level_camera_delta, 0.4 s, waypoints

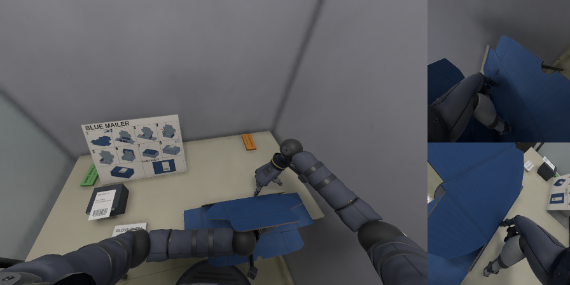R 233 620 311, 28 96 -1, -93 27 -26, 72, tips 15 -12 123, 19 105 124, 6 44 75, -10 40 66, -22 39 60. L 178 690 207, -7 84 54, -99 2 -14, 66, tips 12 9 122, 14 -99 125, 6 -44 75, -10 -40 66, -21 -39 60. Base. Camera 703, 0 73 69, 100 0 0

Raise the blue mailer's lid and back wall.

R503511481485498498501t501501501i499503499m500500500r500500500l500500500 L497507503507499502497t508499501i504504502m500500500r500500500l499500501 B500500500
